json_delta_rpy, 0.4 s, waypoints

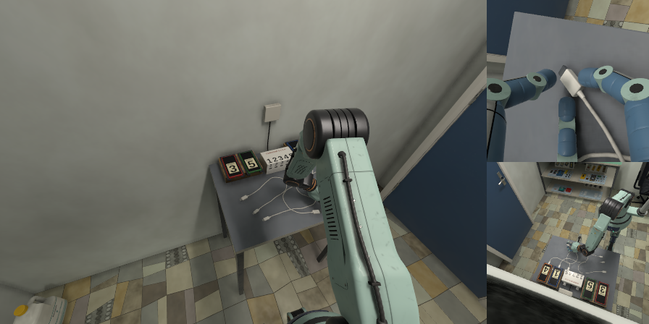R 378 -342 19, -27 -75 -60, 20 57 -80, 25, tips 0 -21 147, 19 9 147, -18 9 147. Base. Camera 50 184 713, 68 -23 -70, -32 -95 0

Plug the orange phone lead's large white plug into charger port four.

{"arm": {"position": {"x": -0.3, "y": -0.7, "z": -2.5}, "rotation": {"roll": 0.1, "pitch": 0.0, "yaw": -0.5}, "grip": 0.11, "thumb": {"thumb_x": 0.0, "thumb_y": 5.0, "thumb_z": 0.0}, "index": {"index_x": -5.0, "index_y": -1.1, "index_z": 0.0}, "middle": {"middle_x": 5.0, "middle_y": -1.0, "middle_z": 0.0}}, "base": {"forward": 0.3, "left": -0.2, "turn_left": 0.0}}
